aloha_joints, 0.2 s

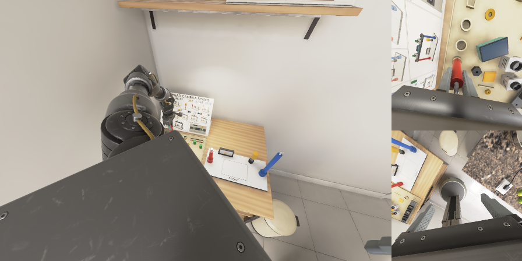R joints 128 28 -92 137 -74 34 -156, 352 -160 536, 0 0 -100, 0 -100 0, 110. L joints 66 75 -125 62 -33 18 -139, 294 740 104, 0 0 -100, -73 -68 0, 24. Torso joints 922. Base. Head 58 49. Camera 92 67 836, 35 56 -75, 85 -53 0
[1.147, 1.317, -2.189, 1.074, -0.569, 0.317, -2.424, 0.22, 2.233, 0.480, -1.599, 2.392, -1.299, 0.598, -2.725, 1.00, 0.922, 0.000, 0.000, 0.000, 1.008, 0.848]

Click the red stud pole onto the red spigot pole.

[1.210, 1.356, -2.184, 1.117, -0.632, 0.294, -2.455, 0.00, 2.233, 0.481, -1.599, 2.392, -1.299, 0.598, -2.725, 1.00, 0.922, 0.000, 0.000, 0.000, 1.006, 0.849]
